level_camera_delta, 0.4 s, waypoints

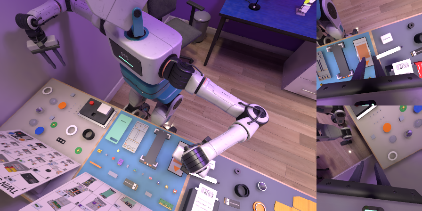R -565 678 652, 0 100 0, -91 0 -41, 41. L 139 721 124, 10 98 14, 82 0 -57, 28. Base. Camera 826, 1 87 49, 100 -2 0

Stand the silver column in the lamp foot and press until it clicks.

R500500500501500500500 L540500470502433498500 B500500500
